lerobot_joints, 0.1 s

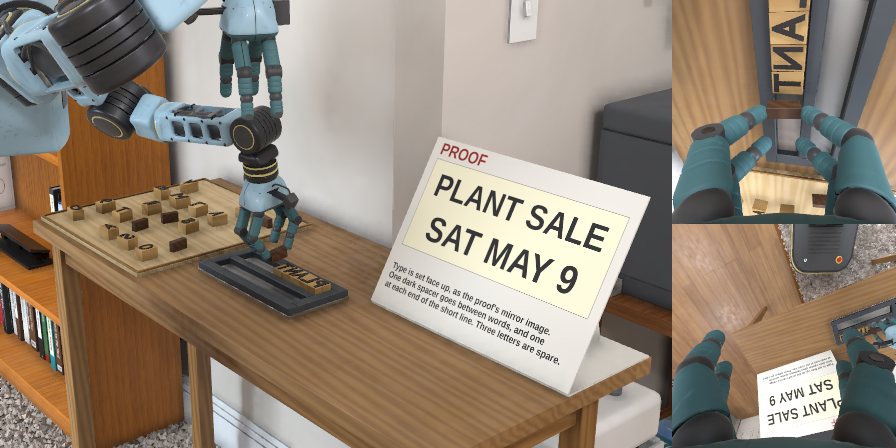R joints 134 75 -105 125 -64 106 143, 343 -280 425, 0 0 -100, 0 100 0, 112, tips 19 -66 131, 19 66 131, -19 66 131, -19 -66 131. L joints 35 23 -57 93 32 -95 73, 462 119 63, 12 12 -99, -92 -36 -15, 31, tips 18 23 131, 19 -24 131, -19 -21 131, -19 20 130. Torso joints 737. Base. Camera 47 -1586 736, 28 90 -34, 95 -30 0
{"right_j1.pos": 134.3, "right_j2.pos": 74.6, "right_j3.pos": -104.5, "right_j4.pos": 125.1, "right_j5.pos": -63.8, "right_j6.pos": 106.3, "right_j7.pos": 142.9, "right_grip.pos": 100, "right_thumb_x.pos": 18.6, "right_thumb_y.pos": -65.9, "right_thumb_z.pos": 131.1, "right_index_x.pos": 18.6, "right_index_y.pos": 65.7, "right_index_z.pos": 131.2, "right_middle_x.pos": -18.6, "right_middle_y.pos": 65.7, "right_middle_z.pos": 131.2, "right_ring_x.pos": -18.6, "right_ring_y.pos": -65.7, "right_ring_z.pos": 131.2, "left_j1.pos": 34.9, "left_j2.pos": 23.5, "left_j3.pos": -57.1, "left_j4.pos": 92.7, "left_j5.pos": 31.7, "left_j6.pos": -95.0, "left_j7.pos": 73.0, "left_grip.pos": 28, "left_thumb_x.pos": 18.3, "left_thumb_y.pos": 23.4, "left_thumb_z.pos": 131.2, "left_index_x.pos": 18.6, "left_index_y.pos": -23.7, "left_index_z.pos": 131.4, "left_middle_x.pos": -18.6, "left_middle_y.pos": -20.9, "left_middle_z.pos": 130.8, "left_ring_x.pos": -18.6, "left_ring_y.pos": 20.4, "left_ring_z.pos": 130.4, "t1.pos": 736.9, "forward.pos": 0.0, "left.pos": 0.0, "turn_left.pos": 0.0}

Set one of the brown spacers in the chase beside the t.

{"right_j1.pos": 134.3, "right_j2.pos": 74.6, "right_j3.pos": -104.5, "right_j4.pos": 125.1, "right_j5.pos": -63.8, "right_j6.pos": 106.3, "right_j7.pos": 142.9, "right_grip.pos": 100, "right_thumb_x.pos": 18.6, "right_thumb_y.pos": -65.8, "right_thumb_z.pos": 131.2, "right_index_x.pos": 18.6, "right_index_y.pos": 65.7, "right_index_z.pos": 131.2, "right_middle_x.pos": -18.6, "right_middle_y.pos": 65.7, "right_middle_z.pos": 131.2, "right_ring_x.pos": -18.6, "right_ring_y.pos": -65.7, "right_ring_z.pos": 131.2, "left_j1.pos": 34.9, "left_j2.pos": 23.6, "left_j3.pos": -57.0, "left_j4.pos": 92.6, "left_j5.pos": 31.7, "left_j6.pos": -94.9, "left_j7.pos": 72.9, "left_grip.pos": 14, "left_thumb_x.pos": 18.3, "left_thumb_y.pos": 18.5, "left_thumb_z.pos": 130.2, "left_index_x.pos": 18.6, "left_index_y.pos": -15.2, "left_index_z.pos": 129.4, "left_middle_x.pos": -18.6, "left_middle_y.pos": -16.5, "left_middle_z.pos": 129.8, "left_ring_x.pos": -18.6, "left_ring_y.pos": 15.9, "left_ring_z.pos": 129.4, "t1.pos": 736.9, "forward.pos": 0.0, "left.pos": 0.0, "turn_left.pos": 0.0}
